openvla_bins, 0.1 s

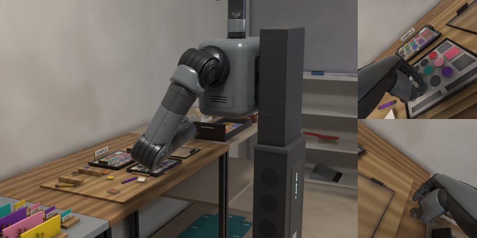R -4 3 2242, 1 98 22, -81 -12 57, 16, tips 17 30 124, 25 63 124, 6 63 124, -13 40 67. L -97 177 1878, 1 98 22, 88 9 -46, 0, tips 15 -35 124, 24 -57 125, 6 -45 63, -14 -42 56. Base. Camera 611, -1 -98 -21

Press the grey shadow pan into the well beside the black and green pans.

128 128 128 128 128 128 43 128 128 128 128 128 128 128 128 128 128 128 128 128 128 128 128 128 128 1 128 128 128 128 128 128 128 128 128 128 128 128 128 128 128
